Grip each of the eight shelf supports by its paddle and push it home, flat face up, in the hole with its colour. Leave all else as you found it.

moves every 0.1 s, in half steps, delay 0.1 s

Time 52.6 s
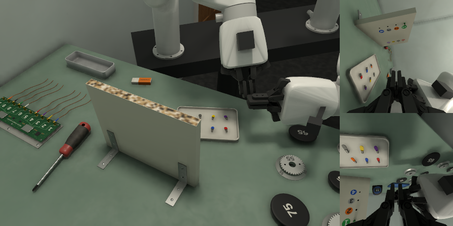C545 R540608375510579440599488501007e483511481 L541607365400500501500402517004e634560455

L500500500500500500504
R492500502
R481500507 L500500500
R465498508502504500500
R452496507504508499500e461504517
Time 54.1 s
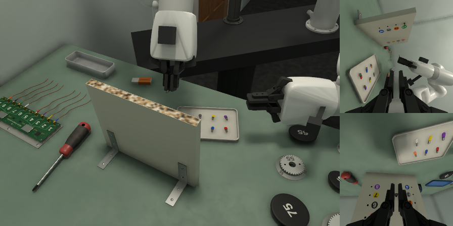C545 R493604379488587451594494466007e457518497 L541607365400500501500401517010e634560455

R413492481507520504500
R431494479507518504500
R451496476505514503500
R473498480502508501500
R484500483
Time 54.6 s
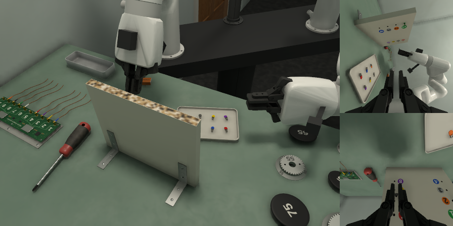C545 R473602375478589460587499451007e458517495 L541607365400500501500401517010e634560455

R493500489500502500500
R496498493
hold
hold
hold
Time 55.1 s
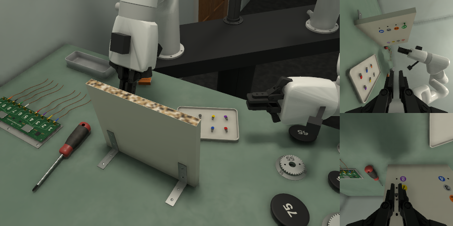C545 R470602372477589461586500449007e460516493 L541607365400500501500401517010e634560455

hold
hold
hold
R499500494500500498500
R495498487497500497500
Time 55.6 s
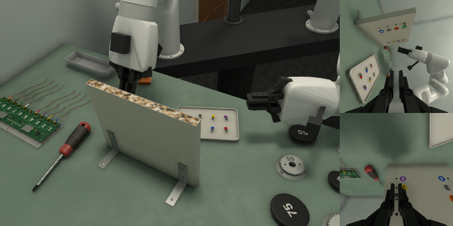C545 R470602372477589461586500449007e460516493 L541607365400500501500402517010e634560455

R489498480496498493500e504498491
R487500480496498493500e504498491
R488500482
R493500487498500499500
R496498491
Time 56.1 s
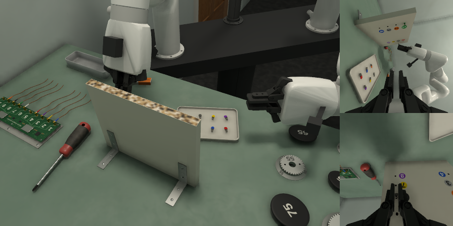C545 R468602368481589459586495450007e461516491 L541607365400500501500401517010e634560455

R494500493
R496500493
R496500493
hold
hold
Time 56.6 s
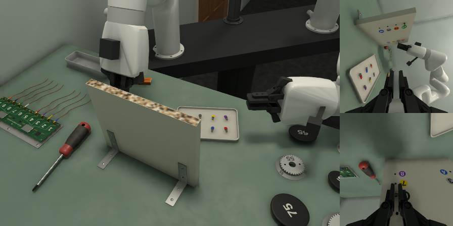C545 R467602366481589458586495450007e461516489 L541607365400500501500402517010e634560455

hold
R499500494
R496500491
R495500489
R496500491
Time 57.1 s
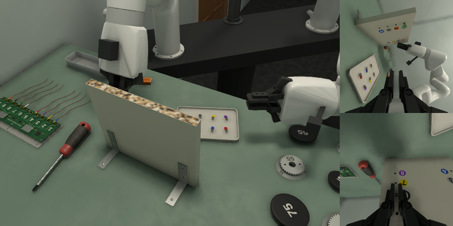C545 R466602365481589458586495449007e462516488 L541607365400500501500402517010e634560455

hold
hold
R499500496
R499500494
hold
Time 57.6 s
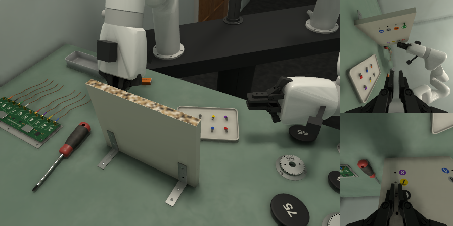C545 R466602365481589459586495450007e462515487 L541607365400500501500402517010e634560455

hold
R499500496
R500500498498500500510
R500500498500500500506
hold
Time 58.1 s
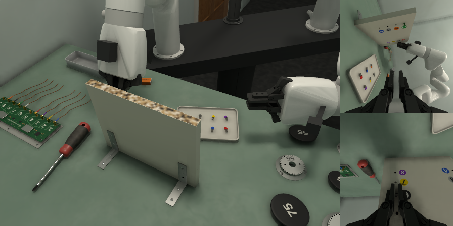C545 R466602365481589458586495449007e462515487 L541607365400500501500402517010e634560455

hold
R500500502
R507500511
R513502522500498500500
R518504535506494499500
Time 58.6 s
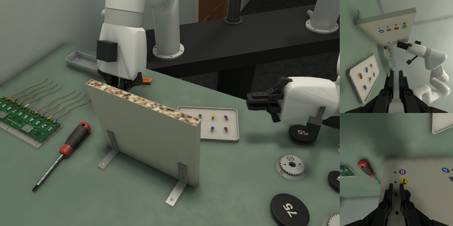C545 R466602364481589459586495449013e462516488 L541607365400500501500401517010e634560455

R524504542514490497500
R542512548523486495500
R564522547532480495500e485506489
R582530542536476494500e501500467
R586532535536476494500e511496452
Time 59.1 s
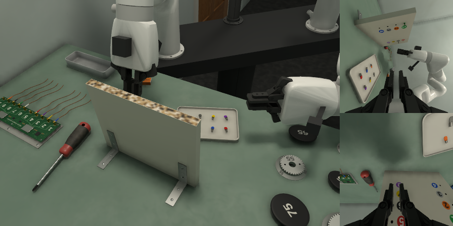C545 R475605375488594469591498458013e456518491 L541607365400500501500402517010e634560455

R585534529535478492500e517494441
R586536525535478492500
R585538521535478492500
R582542518536478494500
R579542514533478492500
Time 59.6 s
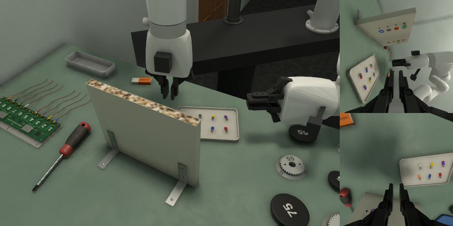C545 R496613382497600498597502477013e460517477 L541607365400500501500402517010e634560455

R568544511529480493500
R553544508525484494500
R543540506519486495500
R523532503514490497500 L500500500
R511524502508494498500
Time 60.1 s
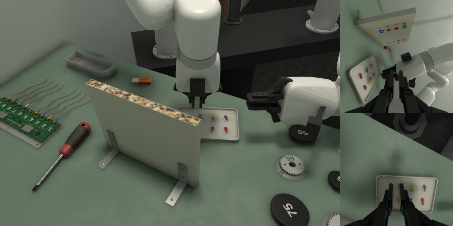C545 R512624385501597522600501493013e461524457 L541607365400500501500401517010e634560455

R504514499504496499500
R502508500
hold
hold
hold
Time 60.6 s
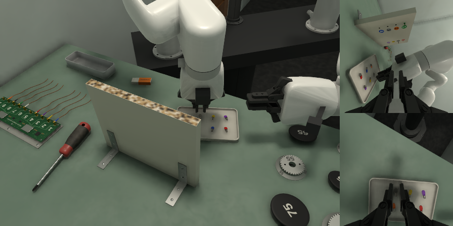C545 R514628385501596526600500497013e461527452 L541607365400500501500401517010e634560455

hold
hold
hold
hold
R498506500
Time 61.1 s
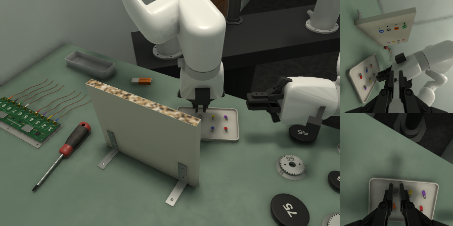C545 R514628385501597526600500496013e461527453 L541607365400500501500402517010e634560455

R498512499
R500516500
R502514500
R500510500
hold
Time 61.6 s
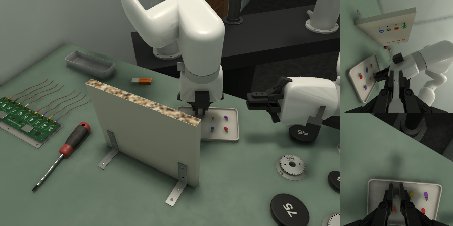C545 R513630385501597526600500497013e460528451 L541607365400500501500401517010e634560455

R500502500
hold
hold
hold
hold
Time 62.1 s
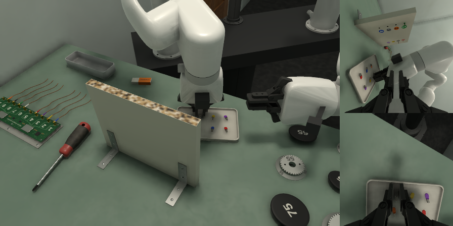C545 R513631385501597526600500496013e460528451 L541607365400500501500401517010e634560455

hold
hold
R500500500500500500487
hold
hold
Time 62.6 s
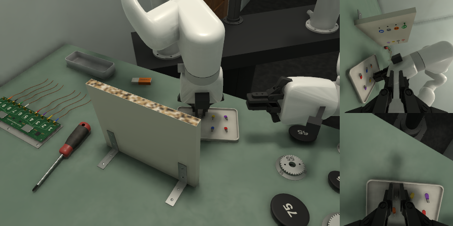C545 R513631385501597526600500496013e460528451 L541607365400500501500401517010e634560455

hold
R500496500
R500488500
R501472498
R507456496501498498500
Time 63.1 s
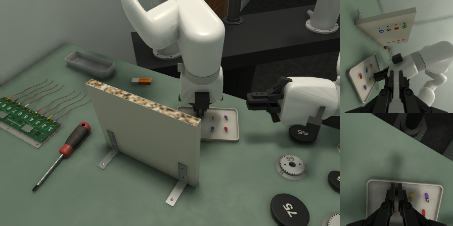C545 R513631385501597526600500496007e460528452 L541607365400500501500401517010e634560455

R521438493503496493500
R542424486506496490500
R563420479506496490500
R580424475506496490500
R579440477506496492500 L500500500
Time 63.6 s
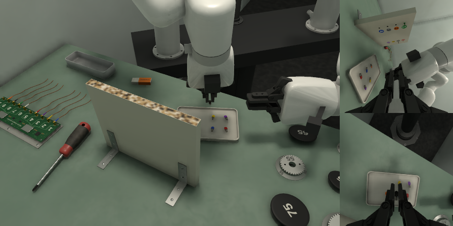C545 R521615382506596528600494499007e463526452 L541607365400500501500401517010e634560455

R573456477506496492500
R558476482504498493500
R540488487
R525496492501500498500
hold
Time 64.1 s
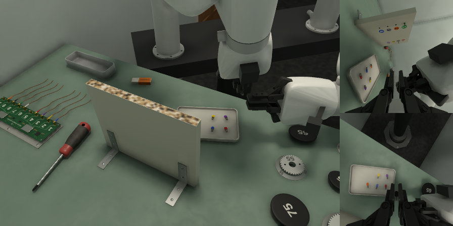C545 R537605377511594532599489501007e469531443 L541607365400500501500402517010e634560455

R502502500
hold
hold
R500500500
hold
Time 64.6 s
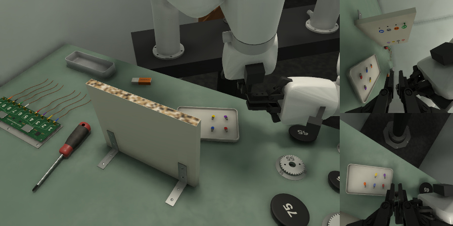C545 R538605377511594533599488501007e470531442 L541607365400500501500401517010e634560455

hold
R502500491499500496500
R505500485498500492500
R504500483500500492500
R503498487
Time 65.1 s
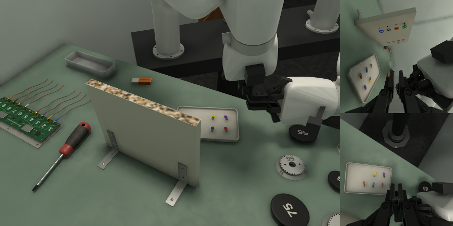C545 R539605375513594532599486501007e469532441 L541607365400500501500401517010e634560455

R502498489
hold
R500500498
hold
L500500500500500500490
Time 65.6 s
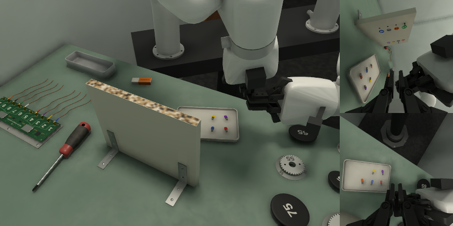C545 R539604373515593532599484501007e470533440 L541607365400500501500401517010e634560455

hold
hold
hold
R500500500494500501510
R500502500486502501506
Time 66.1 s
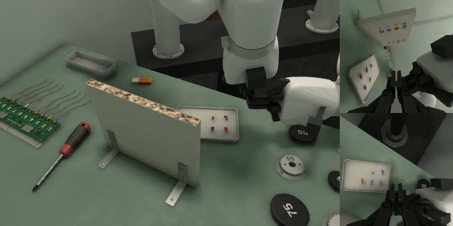C545 R539604373515593532599484501007e470533440 L541607365400500501500401517003e634560455

R500502502473504500500
R501502504465504500500
R501502506459506501500
R501504506459506499500e491454576
R499508506459506499500e497460575
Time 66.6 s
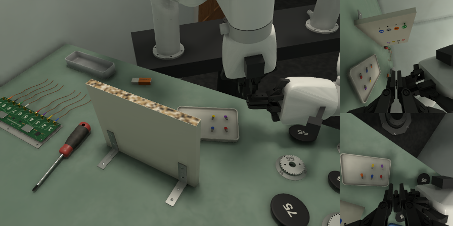C545 R539605373515598513599485502013e468525451 L541607365400500501500401517004e634561455

R499508504459506499500e505464573
R503506505457506502500e514466571
R500506502457506502500e519472565
R499508502459506499500e524476558
R502506501459504499500
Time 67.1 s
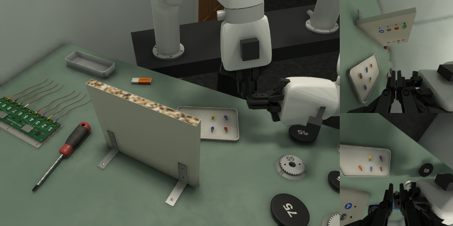C545 R539606374513596474599487501013e470516469 L541607365400500501500401517004e634561455

R500508502461506499500
R502506500463506500500
R500508502471504501500
R502504501480502501500
R500502500488502501500
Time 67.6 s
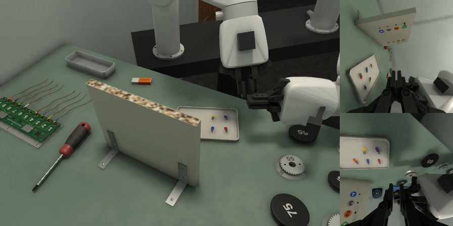C545 R540608375511582444599488501013e479512479 L541607365400500501500402517004e634561455

R502500500494500499500
hold
hold
hold
R500500500500500500487
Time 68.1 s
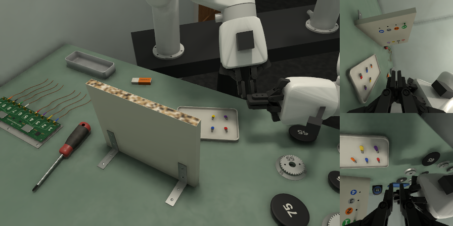C545 R540608375511579440599488501013e481511480 L541607365400500501500401517004e634560455

hold
hold
hold
L500500500500500500510
L500500500500500500504
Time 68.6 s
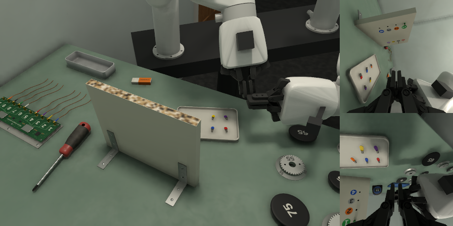C545 R540608375511579440599488501007e481511480 L541607365400500501500401517004e634561455

R498500500
R488500503
R475500506
R462498503502508501500
R453496492507516503500e476504510
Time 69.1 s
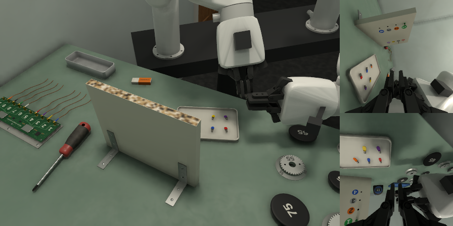C545 R538608375510579440599488501007e479511480 L541607365400500501500401517010e634561455

R441498477511526504500e497500503
R429502461514534505500
R428508445514538505500
R434512437514536507500
R441508434514534505500
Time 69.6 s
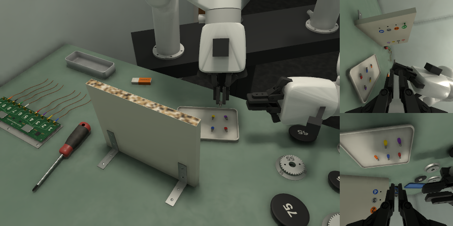C545 R522608369495584447597492478007e480511479 L541607365400500501500401517010e634561455

R449502432512532506500e649514478
R461502437507528504500
R470508450507522503500
R480506466504516501500
R488500476502510501500
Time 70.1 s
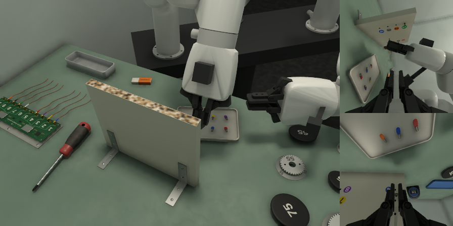C545 R510610354479589459588499453007e509515472 L541607365400500501500401517010e634561455

R493502487
R496500491
hold
hold
hold
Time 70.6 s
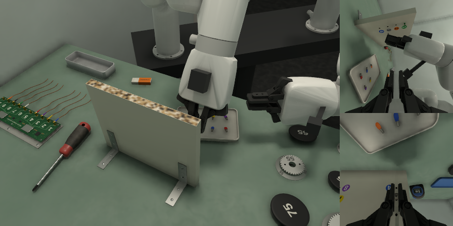C545 R508610350477589461586500449007e512517469 L541607365400500501500401517010e634560455

hold
hold
hold
R496498493500500498500
R491496486499500496500
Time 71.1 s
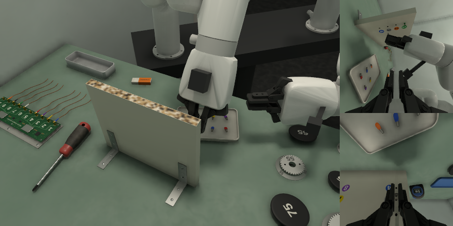C545 R508610350477589461586500449007e512517469 L541607365400500501500401517010e634561455

R487498480497498497500
R487500480497498497500
R492500483
R493498487
R496500491
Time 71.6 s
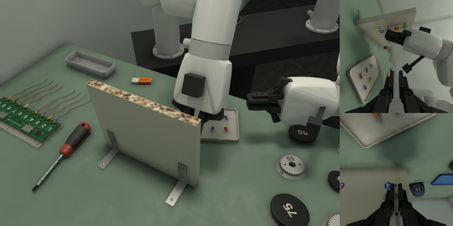C545 R506610346480589459587497450007e512518466 L541607365400500501500401517010e634560455

R496500493
R494500493
R494500493
hold
hold
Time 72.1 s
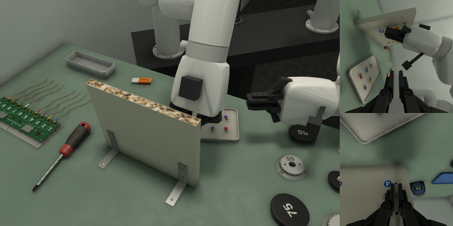C545 R505610344480589459587497450007e513518465 L541607365400500501500401517010e634560455

hold
R497500495
R496500493
R493500489
R494500491
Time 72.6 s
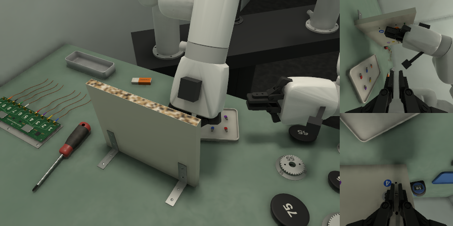C545 R504610343480589459587497450007e513519464 L541607365400500501500401517010e634561455

hold
R497500495
hold
hold
R497500497
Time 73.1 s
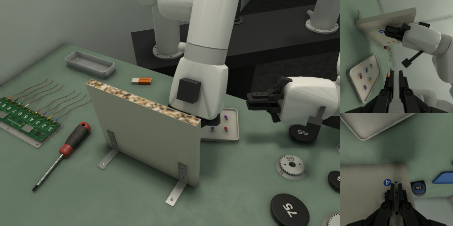C545 R504610342480589460587497450007e513519464 L541607365400500501500402517010e634561455

R500500498500500500510
R500500498500500500506
hold
hold
R500500502
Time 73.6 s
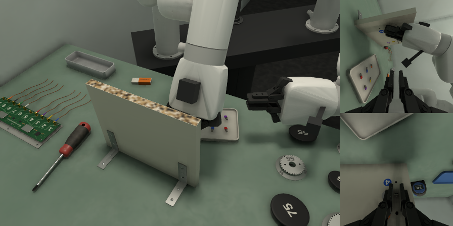C545 R504610342480589460587497450013e513519463 L541607365400500501500401517010e634561455

R505500511
R511500522 L502500500
R512500532505496497500 L517500492
R508502541513494495500 L534500480
R509502555522492491500 L552500467
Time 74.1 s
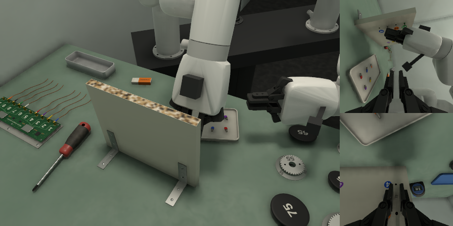C545 R506610346481590460587497451013e512517466 L542607365400500501500401517010e634561455

R522508569530490489500 L556500466
R529510573532490488500 L545500475
R529514573534490488500 L533500482
R536518574534490488500 L515500492
R537522569534488488500 L505500497
